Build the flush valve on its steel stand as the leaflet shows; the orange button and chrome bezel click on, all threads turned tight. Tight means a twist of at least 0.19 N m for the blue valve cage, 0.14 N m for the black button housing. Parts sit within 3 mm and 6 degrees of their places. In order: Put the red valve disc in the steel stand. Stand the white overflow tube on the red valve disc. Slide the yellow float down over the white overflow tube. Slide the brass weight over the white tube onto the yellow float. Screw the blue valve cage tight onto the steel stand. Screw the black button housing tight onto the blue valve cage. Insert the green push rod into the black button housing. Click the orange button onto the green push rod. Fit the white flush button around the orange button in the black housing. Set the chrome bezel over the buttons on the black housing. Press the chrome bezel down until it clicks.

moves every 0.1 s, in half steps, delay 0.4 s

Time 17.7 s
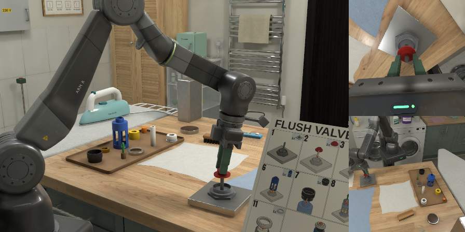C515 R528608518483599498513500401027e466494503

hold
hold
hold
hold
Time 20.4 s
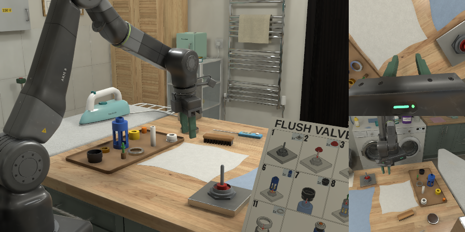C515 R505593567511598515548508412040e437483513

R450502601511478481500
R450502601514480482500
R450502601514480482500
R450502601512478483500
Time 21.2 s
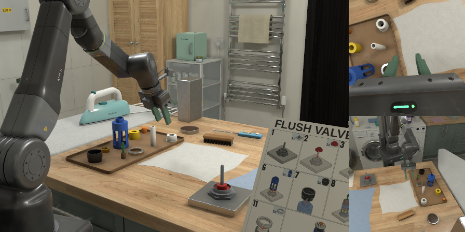C515 R485594611528589537574505433040e426488529

R486524526
R494520510504498498500
hold
R501500497
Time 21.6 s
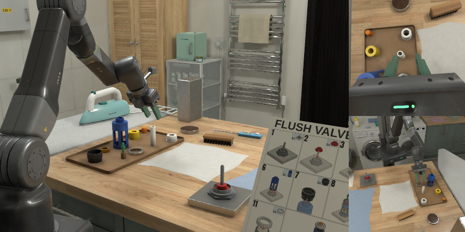C515 R476596630531583547582501443040e423494537

hold
hold
R506512508
R513526518
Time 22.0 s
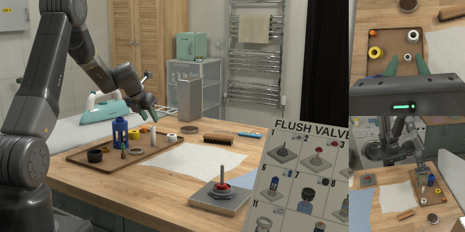C515 R475600632532581549583500445040e423495539

R509538515
R503540505
R499534498
R499526498
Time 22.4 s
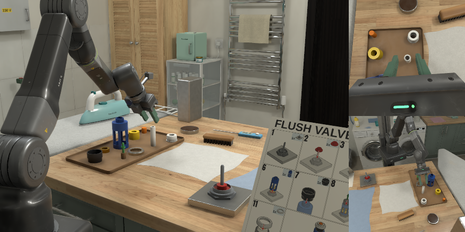C515 R476603634532581549583500445040e425497542

R499514498
hold
hold
R499498498500500500477
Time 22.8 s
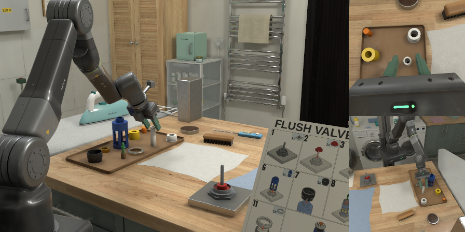C515 R476610635532581549583500445040e426501546

hold
hold
hold
hold
R499498498500500500496
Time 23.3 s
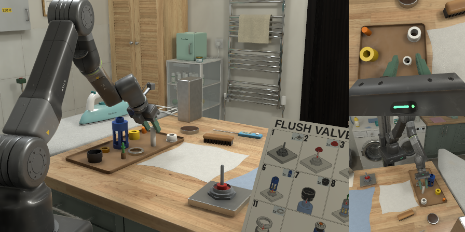C515 R476611635532581549583500445038e426502546

R499494498
R501472497
R502446495
R509426476500506500500
R520424453500514500500
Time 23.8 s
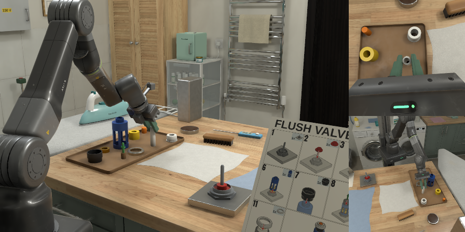C515 R476611635532581548583500445019e426502546

R535440428500522500500
R544462411500528500500
R547474403499530498500
R546476401499530498500
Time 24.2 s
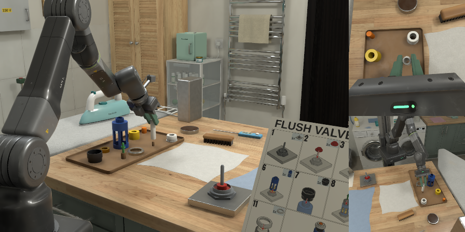C515 R478599632533581548582500442019e425494538

R544476402500530500500
R546476401498532501500
R546476401498532501500
R544476402500530500500
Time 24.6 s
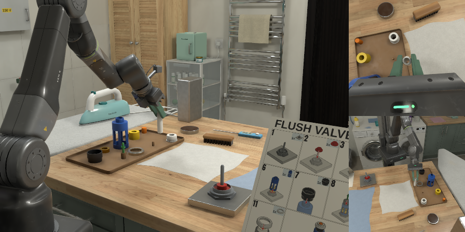C515 R487591614542581540569500427019e426487526

R544476402499530498500
R544476400499530498500
R544476400500530500500
R544476400500530500500
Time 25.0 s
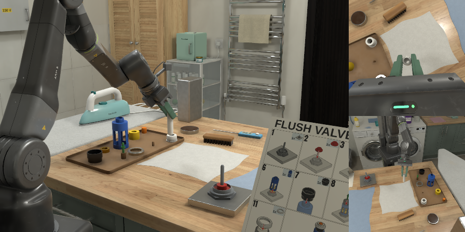C515 R497586593550582529550500414019e426482516

R544480402500530500500
R544484400497530499500
R544486400497528499500
R544488400500528500500
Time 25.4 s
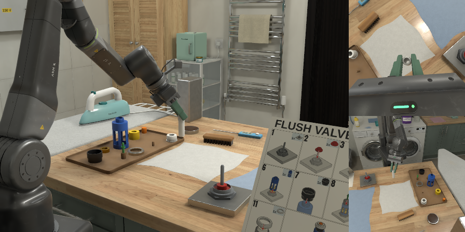C515 R506581572555581518530501405019e426478506

R544492400500526500500
R544494400499524498500
R542496401499524498500
R540500406500524500500
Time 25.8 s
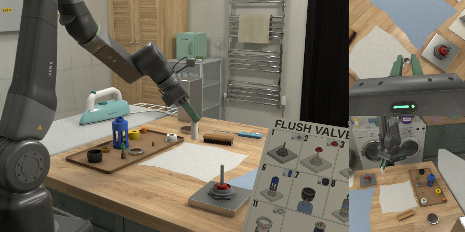C515 R516578551558582506510500400019e427476499

R532506418498520501500
R527510434497514499500
R516516459499510498500
R508520479
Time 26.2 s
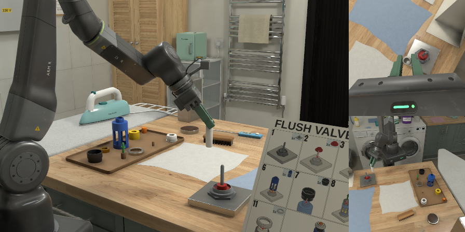C515 R526578530558581496492501400019e430476494

R501514493500502500500
hold
hold
hold
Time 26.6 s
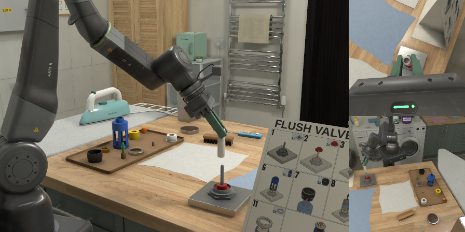C515 R531581518557581490482500402019e433476493

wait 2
R497508499
R498516501
R498522501
R497524499
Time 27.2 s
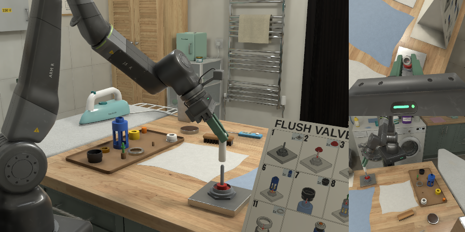C515 R531582517557582489481500402019e434477493

R497530499
R499536498
R499542498
R497546499
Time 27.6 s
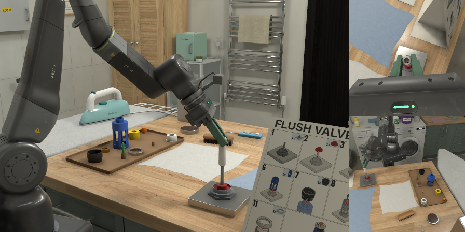C515 R531586517557581489482500402019e436478495

R497540499
R497530499
R498514501
hold
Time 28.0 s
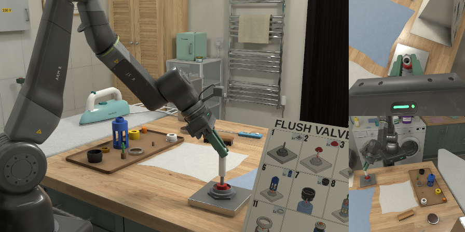C515 R531595517557582489481500402019e442480497

hold
hold
hold
R497498499
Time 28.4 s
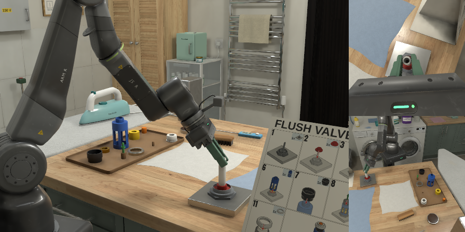C515 R531599517557582489482500402019e446482499

hold
hold
R497498499500500500540
R497498499500500500540
R497498499500500500540
R497498499500500500540
R497498499500500500538
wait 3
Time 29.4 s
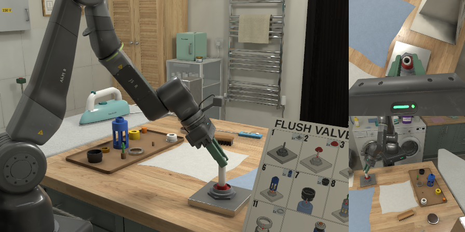C515 R531599517557582489482500402047e445482499

hold
hold
hold
hold
R498484501
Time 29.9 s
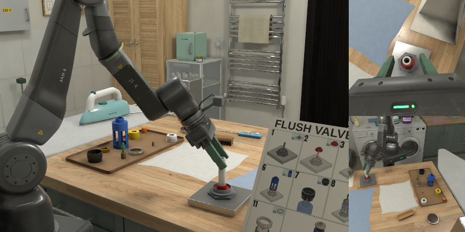C515 R531599517557582489482500402059e445482499

R498458501
R489436514
R476430538
R462448564499498498500
R451478585
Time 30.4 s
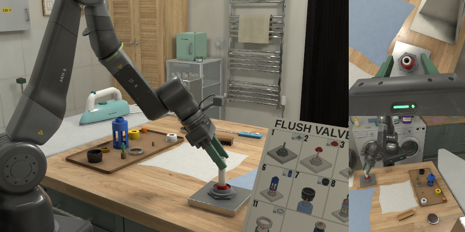C515 R531597517557582489482500402063e442480498

R445500594500498500500
R446506596
R446506596500498500500
R445506594
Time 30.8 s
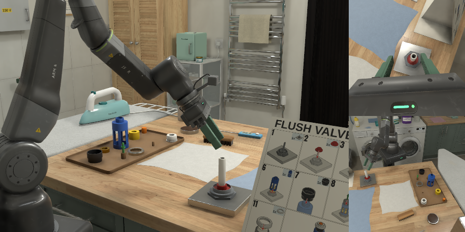C515 R525585527557581490482500402063e433478498

R445508594500498500500
R445506594
R445506594500496500500
R445506594
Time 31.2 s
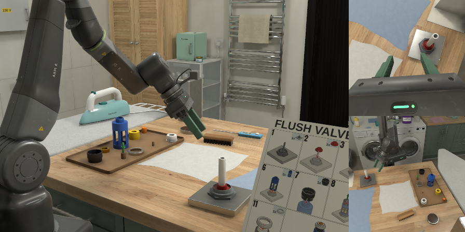C515 R514586548558581490484499401063e430479508

R445506594
R446506596502498499500
R445506594
R447506594500498500500
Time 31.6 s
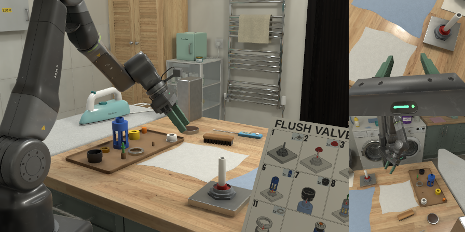C515 R502588568558581491485499401063e427483518

R447506594501496502500
R445506594
R445504594502498499500
R446506596
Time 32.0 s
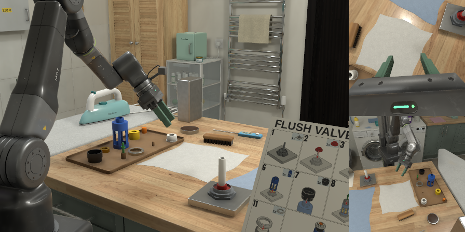C515 R491590589559581492486500401063e423489530

R447506594500498500500
R447506594500496500500
R447504594
R447506594
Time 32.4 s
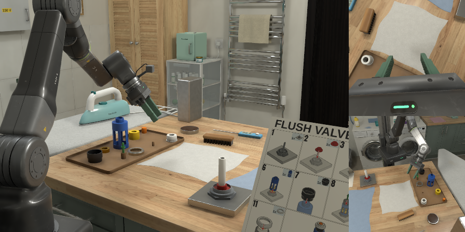C515 R479591610559581493488500401063e418497543

R447508594500498500500
R447512594
R450524587502498499500
R455542579
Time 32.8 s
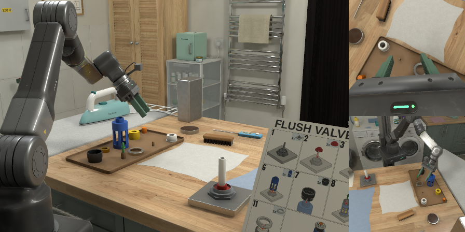C515 R468592630559581493489500401063e412508555

R466556560502498499500
R480564538
R491558518
R496544506
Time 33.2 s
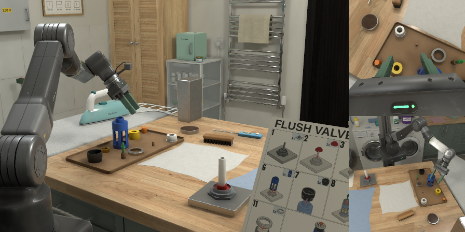C515 R457597650559580494490499400063e407526568

R500526500
hold
hold
hold
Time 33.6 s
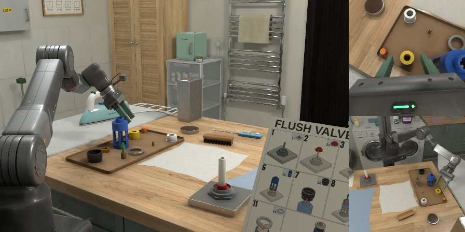C515 R452610658559580494491500400063e405538574

hold
hold
R503498496
R505498496
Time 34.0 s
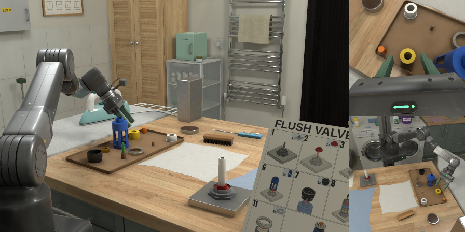C515 R452612658559580495491500400063e405538574

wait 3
R515512495
R526528494
R524540495
R510542498
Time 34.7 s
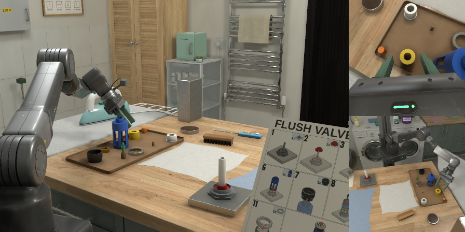C515 R453612658559580495491500400063e405538574

R501538497
R499530498
R501518497
hold
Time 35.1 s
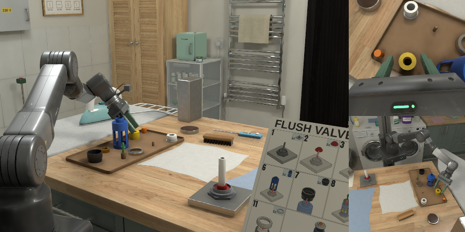C515 R457620657559580494491500400063e408541575

hold
hold
R499498498500498500477
hold
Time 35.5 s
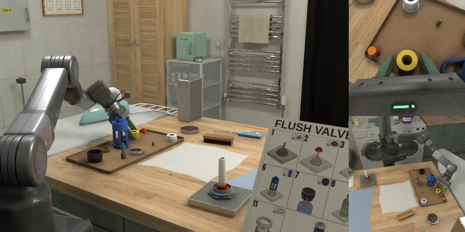C515 R457624657559580495491500400063e408544576

hold
hold
hold
hold
R502482495
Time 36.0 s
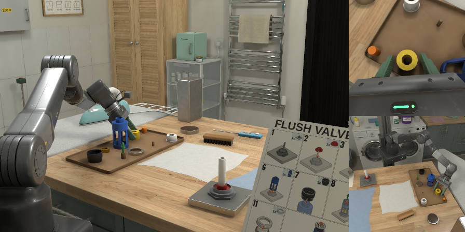C515 R457624657560580495492500400049e407543576

R502454495501500502496
R506426489
R512408479500502500500
R520402462
R530412442
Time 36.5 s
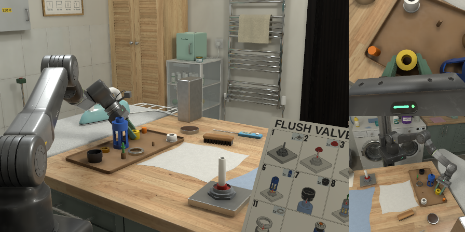C515 R457622657559580495492500400043e408541575

R539430424500502500500
R547450412
R551466405
R552474403500502500500
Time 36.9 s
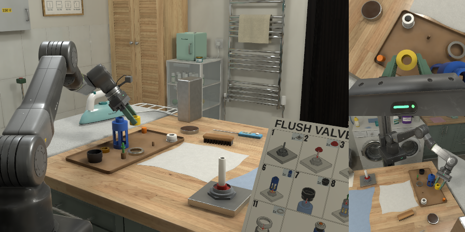C515 R460603652559580495491500400043e409525567

R551478401500504500500
R553482400
R553482400498502501500
R551482401498502501500
